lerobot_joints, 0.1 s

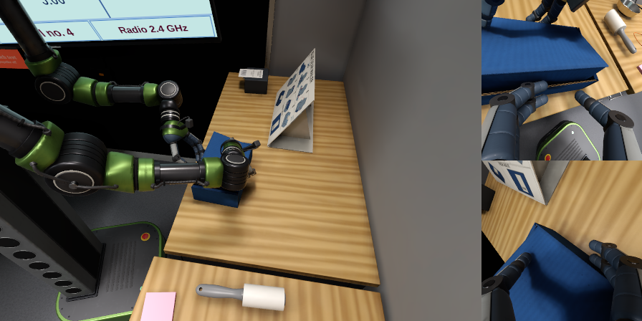R joints -3 24 53 72 -78 52, 655 -18 77, 35 50 -79, 29 -86 -42, 88, tips 0 -56 145, 12 49 147, -12 50 146. L joints -8 -3 90 66 -86 42, 489 -7 88, 42 -55 -72, -62 -75 21, 41, tips 0 29 145, 12 -30 147, -12 -28 147. Torso joints 780. Base. Camera 533 -634 750, 12 67 -73, 98 -18 0
{"right_j1.pos": -3.4, "right_j2.pos": 24.5, "right_j3.pos": 53.0, "right_j4.pos": 72.2, "right_j5.pos": -77.8, "right_j6.pos": 52.4, "right_grip.pos": 70, "right_thumb_x.pos": 0.0, "right_thumb_y.pos": -55.6, "right_thumb_z.pos": 145.2, "right_index_x.pos": 11.5, "right_index_y.pos": 49.2, "right_index_z.pos": 146.8, "right_middle_x.pos": -11.5, "right_middle_y.pos": 50.1, "right_middle_z.pos": 146.3, "left_j1.pos": -8.1, "left_j2.pos": -2.5, "left_j3.pos": 90.2, "left_j4.pos": 65.6, "left_j5.pos": -86.1, "left_j6.pos": 42.4, "left_grip.pos": 32, "left_thumb_x.pos": 0.0, "left_thumb_y.pos": 28.8, "left_thumb_z.pos": 145.2, "left_index_x.pos": 11.5, "left_index_y.pos": -29.6, "left_index_z.pos": 146.7, "left_middle_x.pos": -11.5, "left_middle_y.pos": -28.0, "left_middle_z.pos": 146.5, "t1.pos": 779.8, "forward.pos": 0.0, "left.pos": 0.0, "turn_left.pos": 0.0}

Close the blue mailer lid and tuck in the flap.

{"right_j1.pos": -3.7, "right_j2.pos": 24.7, "right_j3.pos": 51.3, "right_j4.pos": 71.9, "right_j5.pos": -76.6, "right_j6.pos": 51.4, "right_grip.pos": 54, "right_thumb_x.pos": 0.0, "right_thumb_y.pos": -41.7, "right_thumb_z.pos": 145.2, "right_index_x.pos": 11.5, "right_index_y.pos": 41.2, "right_index_z.pos": 146.8, "right_middle_x.pos": -11.5, "right_middle_y.pos": 41.1, "right_middle_z.pos": 146.3, "left_j1.pos": -7.6, "left_j2.pos": -5.0, "left_j3.pos": 97.8, "left_j4.pos": 65.4, "left_j5.pos": -88.7, "left_j6.pos": 46.8, "left_grip.pos": 33, "left_thumb_x.pos": 0.0, "left_thumb_y.pos": 28.7, "left_thumb_z.pos": 145.0, "left_index_x.pos": 11.5, "left_index_y.pos": -32.7, "left_index_z.pos": 147.3, "left_middle_x.pos": -11.5, "left_middle_y.pos": -27.9, "left_middle_z.pos": 146.6, "t1.pos": 779.5, "forward.pos": -0.2, "left.pos": 0.0, "turn_left.pos": 0.0}
